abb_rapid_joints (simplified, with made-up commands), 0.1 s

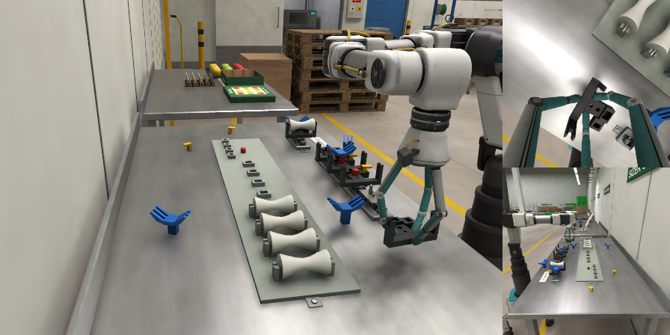R joints 94 9 -87 73 -92 92 -11, 566 102 56, 1 1 -100, -28 -96 -1, 30, tips 0 -19 198, 20 11 199, -20 11 199. Torso joints 294. Base. Camera 1168 483 438, -51 -78 -37, -84 55 2
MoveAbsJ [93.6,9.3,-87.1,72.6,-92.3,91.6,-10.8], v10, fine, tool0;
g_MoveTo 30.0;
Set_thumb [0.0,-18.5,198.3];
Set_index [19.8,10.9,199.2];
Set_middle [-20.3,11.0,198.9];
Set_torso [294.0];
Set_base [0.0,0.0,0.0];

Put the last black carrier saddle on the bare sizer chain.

MoveAbsJ [95.6,19.4,-85.3,86.4,-89.4,94.9,-4.4], v600, fine, tool0;
g_MoveTo 15.4;
Set_thumb [0.0,-11.5,195.9];
Set_index [6.0,4.6,195.2];
Set_middle [-6.9,4.2,194.7];
Set_base [-0.1,0.1,0.0];
